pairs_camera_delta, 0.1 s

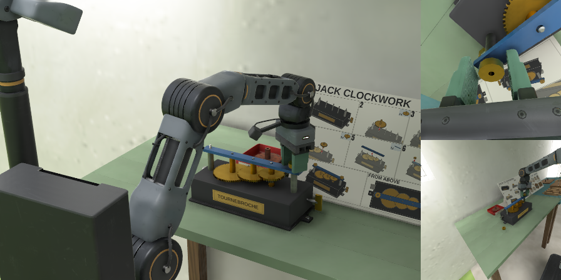R 203 56 1696, 3 91 41, -42 -36 83, 38. Base. Camera 893, -3 -91 -41

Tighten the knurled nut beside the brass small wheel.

position x=+0 y=+0 z=+0 rotation rx=-0.2 ry=-7.1 rz=-3.1 grip=-38
